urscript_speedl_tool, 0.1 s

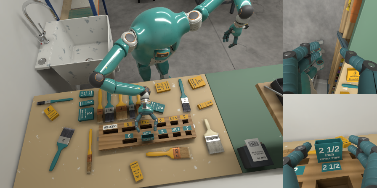R -13 892 253, 3 6 -100, -100 1 -3, 76, tips 0 -47 145, 12 46 146, -12 46 147. L 562 833 835, 0 100 1, 22 1 -98, 41, tips 0 29 146, 12 -29 147, -12 -29 147. Base. Camera 1010, -4 88 47, 100 5 0

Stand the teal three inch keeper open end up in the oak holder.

speedl(in_tool([0.035, 0.072, -0.050, -0.23, -0.23, 0.55]), a=5) # right
rq_move(68) # right
set_thumb([0.000, 0.000, 0.000]) # right
set_index([0.000, 0.000, 0.000]) # right
set_middle([0.000, 0.000, 0.000]) # right
speedl(in_tool([0.000, 0.000, 0.000, 0.00, 0.00, 0.00]), a=5) # left
rq_move(171) # left
set_thumb([0.000, 0.000, 0.000]) # left
set_index([0.000, 0.000, 0.000]) # left
set_middle([0.000, 0.000, 0.000]) # left
set_base([0.000, 0.000, 0.00])
